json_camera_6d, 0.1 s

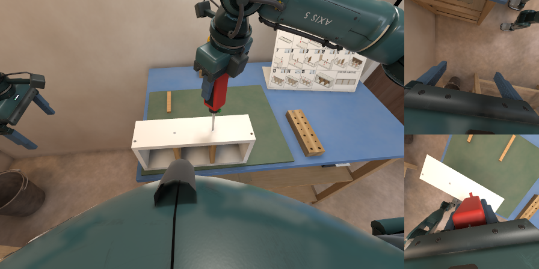R 27 -108 430, -14 46 87, 69 -59 42, 42. L -444 -21 500, 1 58 81, 9 81 -58, 110. Base. Head -6 54. Camera 1401, 0 -59 -81
{"right": {"position": [0.027, -0.108, 0.430], "rotation": [-0.709, -0.664, 0.238, 0.691, -0.587, 0.422], "gripper": 0.042}, "left": {"position": [-0.444, -0.021, 0.500], "rotation": [0.996, -0.077, 0.040, 0.086, 0.811, -0.579], "gripper": 0.110}, "base": [0.000, 0.000, 0.000], "head": [-0.102, 0.942]}

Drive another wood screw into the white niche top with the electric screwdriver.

{"right": {"position": [0.033, -0.122, 0.417], "rotation": [-0.666, -0.696, 0.269, 0.734, -0.548, 0.401], "gripper": 0.032}, "left": {"position": [-0.444, -0.021, 0.501], "rotation": [0.996, -0.077, 0.040, 0.086, 0.810, -0.580], "gripper": 0.110}, "base": [0.000, 0.000, 0.000], "head": [-0.101, 0.941]}
